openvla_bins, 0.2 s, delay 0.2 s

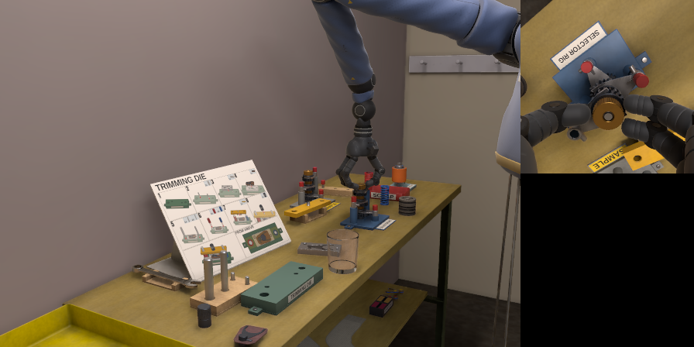R 340 48 1839, 0 98 22, -95 7 -31, 34, tips 0 -30 158, 15 27 159, -15 28 160. Base. Camera 573, -3 -98 -22

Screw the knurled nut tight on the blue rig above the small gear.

128 128 129 126 54 112 58 128 128 128 128 128 128 128 128 128 128 128 128
